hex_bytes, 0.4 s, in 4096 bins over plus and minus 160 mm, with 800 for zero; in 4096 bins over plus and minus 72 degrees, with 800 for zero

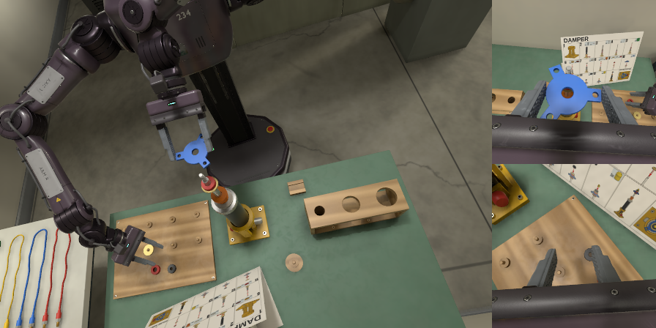R -497 894 106, 53 82 -21, -38 1 -92, 47. L -237 523 280, 12 64 -76, -99 0 -16, 75. Base. Camera 1745, -19 89 40, 98 21 0

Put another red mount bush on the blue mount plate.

4B5A639C37D47FE83C92280080080080080080069C800800800
